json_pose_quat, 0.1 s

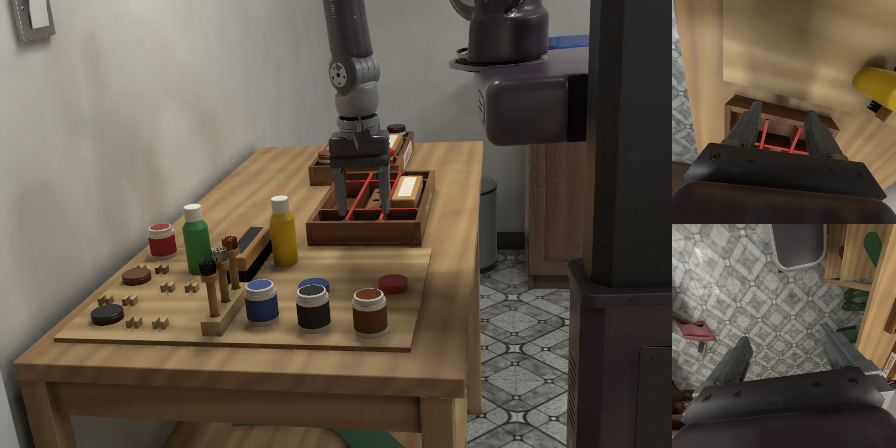R 312 -159 354, 0 0 -100, 0 100 0, 94. L 217 395 83, 1 0 -100, 3 100 0, 60. Base. Camera -994 297 480, 94 11 -33, 9 -99 -8
{"right": {"position": [0.312, -0.159, 0.354], "rotation": [0.001, 0.000, -1.000, 0.000], "gripper": 0.094}, "left": {"position": [0.217, 0.395, 0.083], "rotation": [0.004, 0.014, 1.000, -0.001], "gripper": 0.060}, "base": [0.000, 0.000, 0.000]}

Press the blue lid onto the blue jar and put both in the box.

{"left": {"position": [0.167, 0.413, 0.077], "rotation": [0.001, 0.007, 1.000, 0.000]}}
